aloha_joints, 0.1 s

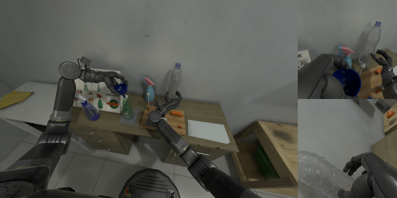R joints 30 -1 -48 81 109 86 -10, 587 -82 161, 100 0 1, 0 -100 1, 40, tips 15 19 124, 24 75 125, 6 74 125, -10 40 66, -22 40 59. L joints 39 35 -2 106 77 -90 29, 480 204 265, -17 -65 -74, -97 26 0, 63, tips 15 -7 125, 23 -84 125, 6 -87 125, -10 -42 56, -22 -42 51. Torso joints 271. Base. Head 7 44. Camera 103 12 610, 68 9 -73, 12 -99 -1
[0.676, 0.615, -0.038, 1.844, 1.348, -1.573, 0.510, 0.66, 0.015, -0.007, 0.125, 0.023, -0.084, 0.125, 0.006, -0.087, 0.125, -0.010, -0.042, 0.056, -0.022, -0.042, 0.051, 0.528, -0.023, -0.842, 1.407, 1.910, 1.495, -0.168, 0.42, 0.015, 0.019, 0.124, 0.024, 0.075, 0.125, 0.006, 0.074, 0.125, -0.010, 0.040, 0.066, -0.022, 0.040, 0.059, 0.271, 0.000, 0.000, 0.000, 0.121, 0.762]

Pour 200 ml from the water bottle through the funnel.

[0.677, 0.615, -0.038, 1.844, 1.348, -1.573, 0.510, 0.50, 0.015, -0.019, 0.124, 0.023, -0.078, 0.125, 0.006, -0.081, 0.125, -0.011, -0.042, 0.056, -0.021, -0.042, 0.051, 0.528, -0.023, -0.842, 1.408, 1.910, 1.494, -0.172, 0.41, 0.015, 0.019, 0.124, 0.024, 0.075, 0.125, 0.007, 0.074, 0.125, -0.010, 0.040, 0.066, -0.022, 0.040, 0.060, 0.271, 0.000, 0.000, 0.000, 0.121, 0.762]
